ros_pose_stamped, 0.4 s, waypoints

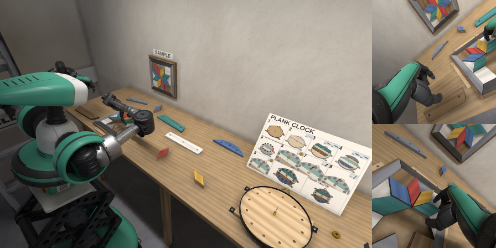R 493 140 47, 1 0 -100, 100 -2 1, 31, tips 15 15 125, 15 78 125, 6 44 73, -10 40 63, -22 39 56. L 403 415 186, 1 0 -100, -100 0 -1, 28, tips 15 -17 124, 15 -77 126, 6 -43 74, -10 -40 66, -22 -39 59. Base. Camera -97 -832 764, 64 52 -57, 64 -77 2
right_pose: {position: {x: 0.4930, y: 0.1404, z: 0.0469}, orientation: {x: 0.712, y: 0.702, z: 0.002, w: 0.002}}
right_gripper: {position: 0.0308}
right_thumb: {thumb_x: 0.0150, thumb_y: 0.0154, thumb_z: 0.1245}
right_index: {index_x: 0.0148, index_y: 0.0785, index_z: 0.1255}
right_middle: {middle_x: 0.0064, middle_y: 0.0440, middle_z: 0.0729}
right_ring: {ring_x: -0.0100, ring_y: 0.0399, ring_z: 0.0626}
right_little: {little_x: -0.0217, little_y: 0.0393, little_z: 0.0562}
left_pose: {position: {x: 0.4032, y: 0.4152, z: 0.1859}, orientation: {x: -0.706, y: 0.709, z: -0.003, w: 0.002}}
left_gripper: {position: 0.0283}
left_thumb: {thumb_x: 0.0153, thumb_y: -0.0167, thumb_z: 0.1244}
left_index: {index_x: 0.0149, index_y: -0.0767, index_z: 0.1257}
left_middle: {middle_x: 0.0064, middle_y: -0.0434, middle_z: 0.0743}
left_ring: {ring_x: -0.0100, ring_y: -0.0405, ring_z: 0.0659}
left_little: {little_x: -0.0216, little_y: -0.0389, little_z: 0.0595}
base: {forward: 0.0000, left: 0.0000, turn_left: 0.000}

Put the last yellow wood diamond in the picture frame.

right_pose: {position: {x: 0.4790, y: 0.0062, z: 0.0701}, orientation: {x: 0.715, y: 0.699, z: 0.003, w: 0.002}}
right_gripper: {position: 0.0307}
right_thumb: {thumb_x: 0.0150, thumb_y: 0.0144, thumb_z: 0.1245}
right_index: {index_x: 0.0148, index_y: 0.0790, index_z: 0.1255}
right_middle: {middle_x: 0.0057, middle_y: 0.0435, middle_z: 0.0741}
right_ring: {ring_x: -0.0100, ring_y: 0.0400, ring_z: 0.0659}
right_little: {little_x: -0.0215, little_y: 0.0392, little_z: 0.0595}
left_pose: {position: {x: 0.4032, y: 0.4149, z: 0.1860}, orientation: {x: -0.706, y: 0.709, z: -0.002, w: 0.002}}
left_gripper: {position: 0.0286}
left_thumb: {thumb_x: 0.0150, thumb_y: -0.0174, thumb_z: 0.1244}
left_middle: {middle_x: 0.0064, middle_y: -0.0432, middle_z: 0.0741}
left_ring: {ring_x: -0.0100, ring_y: -0.0405, ring_z: 0.0660}
left_little: {little_x: -0.0214, little_y: -0.0389, little_z: 0.0595}
